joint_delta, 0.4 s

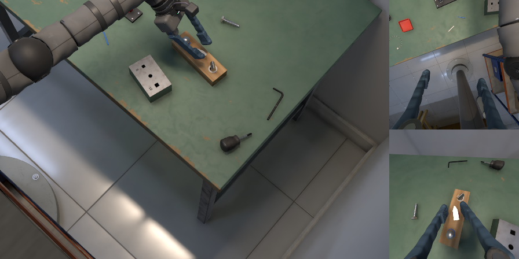R joints 65 -5 27 32 92 92 40, 759 -409 77, 18 -59 -79, -96 -29 0, 32. L joints 117 14 -97 103 -96 101 -155, 415 -31 303, 0 0 -100, -50 -87 0, 124. Camera 176 -845 1304, 30 22 -93, 66 -75 3

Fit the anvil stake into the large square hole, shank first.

R491502502486509471525499
